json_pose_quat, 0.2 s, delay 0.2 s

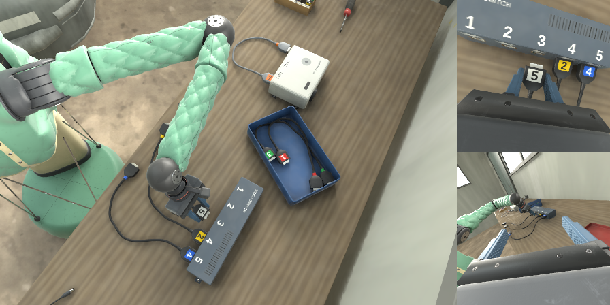R 686 -35 248, -7 100 -7, 99 6 -12, 110. L 586 520 53, 38 26 -89, 57 -82 0, 39. Camera 821 482 1014, -36 19 -92, 43 90 2
{"right": {"position": [0.686, -0.035, 0.248], "rotation": [0.524, -0.531, -0.503, -0.435], "gripper": 0.110}, "left": {"position": [0.586, 0.520, 0.053], "rotation": [0.068, -0.928, -0.289, -0.226], "gripper": 0.039}}

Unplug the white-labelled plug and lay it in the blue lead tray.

{"right": {"position": [0.687, -0.034, 0.248]}, "left": {"position": [0.573, 0.506, 0.147], "rotation": [0.068, -0.933, -0.261, -0.238], "gripper": 0.029}}
